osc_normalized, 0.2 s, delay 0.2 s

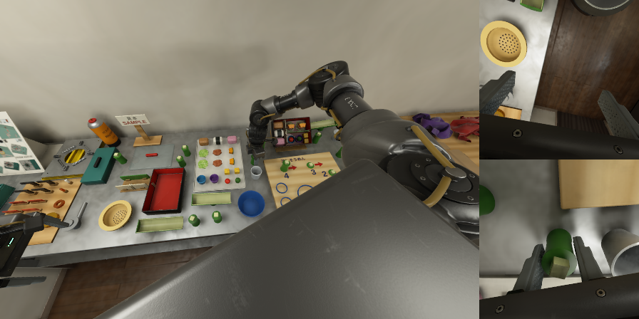R 491 -332 31, 0 0 -100, -98 19 0, 37. L 380 359 253, 0 0 -100, -94 35 0, 110. Base. Camera 113 -35 711, 50 -28 -82, -49 -87 0

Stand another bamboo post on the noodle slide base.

[-0.001, -0.006, 0.080, -0.001, 0.002, 0.014, 0.57, 0.000, 0.000, 0.000, 0.000, 0.000, 0.000, -1.00, 0.000, 0.000, 0.000]
